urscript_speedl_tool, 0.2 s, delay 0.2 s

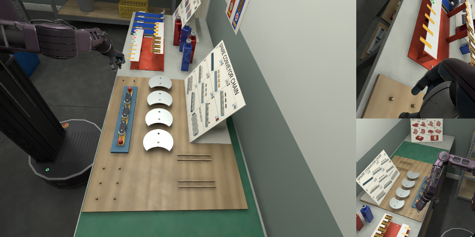R -249 606 775, 14 96 -23, 36 17 92, 18, tips 13 18 105, 13 61 106, 5 36 62, -8 34 55, -18 33 50. Base. Camera 1527, 8 78 61, 99 -11 0

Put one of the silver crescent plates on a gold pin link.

speedl(in_tool([0.000, 0.000, 0.000, 0.00, 0.00, 0.00]), a=5)
rq_move(2)
set_thumb([0.000, -0.057, -0.009])
set_index([0.021, 0.051, -0.011])
set_middle([0.002, 0.181, 0.084])
set_ring([0.000, 0.000, 0.000])
set_little([0.000, 0.000, 0.000])
set_base([0.000, 0.000, 0.00])
